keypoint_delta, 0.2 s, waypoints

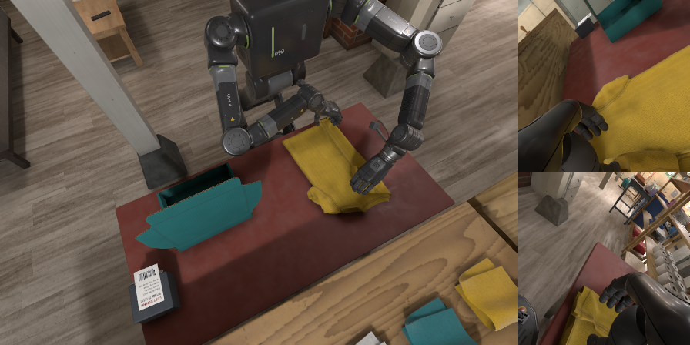R 236 873 718, 0 100 -1, 93 0 37, 48, tips 15 16 124, 21 78 125, 4 78 125, -13 78 122, -28 80 109. L 332 869 432, 0 100 0, 81 0 59, 47, tips 15 -16 124, 21 -78 125, 4 -78 126, -12 -78 122, -28 -80 109. Base. Camera 932, -4 88 48, 100 5 0

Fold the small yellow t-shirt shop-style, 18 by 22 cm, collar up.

R498481499495500499503500503t500500500i499500500m500500500r500499500l500500500 L498481499503500503496500498t500501500i500500500m501501500r500500500l500500500 B500500500
